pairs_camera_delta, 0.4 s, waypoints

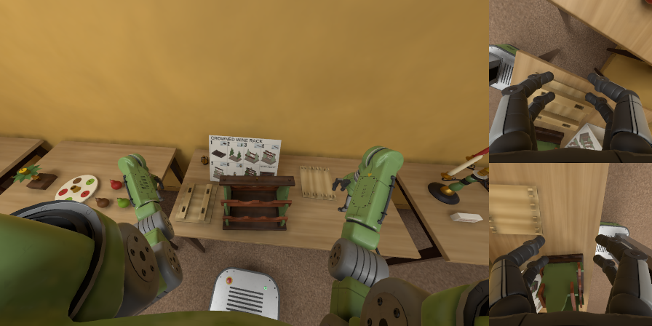R 409 149 685, 0 62 79, -7 78 -62, 77, tips 19 -46 146, 18 47 147, -18 46 147, -18 -46 146. L -448 161 852, 0 61 79, -34 -74 58, 51, tips 18 33 147, 18 -34 147, -18 -34 147, -18 34 147. Base. Camera 909, 0 -62 -78

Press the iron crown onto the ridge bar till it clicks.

R: position x=-3 y=-5 z=+6 rotation rx=-0.5 ry=+0.2 rz=-0.1 grip=+1 thumb thumb_x=+0 thumb_y=-1 thumb_z=+0 index index_x=+0 index_y=+0 index_z=+0 middle middle_x=+0 middle_y=+0 middle_z=+0 ring ring_x=+0 ring_y=+0 ring_z=+0 | L: position x=-3 y=-2 z=+8 rotation rx=-0.5 ry=+0.1 rz=-0.1 grip=+1 thumb thumb_x=+0 thumb_y=+0 thumb_z=+0 index index_x=+0 index_y=-1 index_z=+0 middle middle_x=+0 middle_y=-1 middle_z=+0 ring ring_x=+0 ring_y=+1 ring_z=+0 | base forward=+86 left=+44 turn_left=-9.1
